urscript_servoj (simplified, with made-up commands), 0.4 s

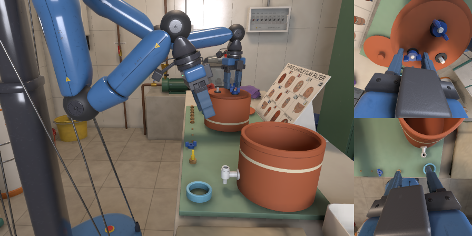R joints 15 -2 136 1 -113 -9, 426 -301 1027, 34 -7 -94, -9 -100 4, 62. L joints -10 51 48 0 -99 -66, 694 110 995, 0 0 -100, -97 -25 0, 48. Torso joints 744. Base. Camera 216 -897 1223, 20 92 -33, 98 -22 -1
right: servoj([0.2577, -0.0399, 2.3718, 0.0251, -1.9751, -0.1599])
right: rq_move(88)
left: servoj([-0.1707, 0.8842, 0.8393, -0.0002, -1.7280, -1.1491])
left: rq_move(125)
set_torso([0.744])
set_base([0.000, 0.000, 0.0000])

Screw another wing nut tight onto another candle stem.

left: servoj([-0.1698, 0.8840, 0.8397, 0.0030, -1.7272, -0.2780])
